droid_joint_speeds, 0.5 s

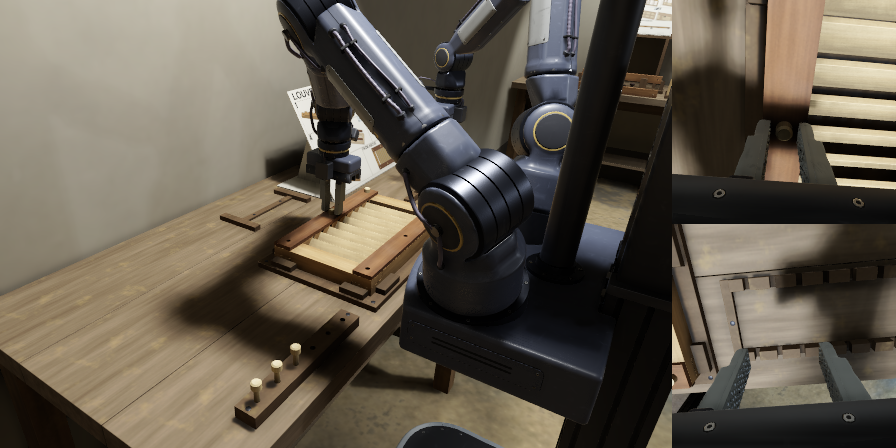R joints -21 11 -53 119 -12 44 -23, 325 -379 963, 0 0 -100, 0 -100 0, 60. L joints -21 57 18 90 -42 55 -27, 441 -57 891, 0 1 -100, -100 0 0, 23. Torso joints 540. Base. Camera -97 773 1338, 48 -76 -44, -84 -55 2

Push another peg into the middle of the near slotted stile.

[0.00, 0.00, 0.00, 0.00, 0.00, 0.00, 0.00, 0.46, 0.12, -0.28, 0.00, 0.36, 0.00, -0.10, -0.01, 0.72, 0.000, 0.000, 0.000, 0.000]
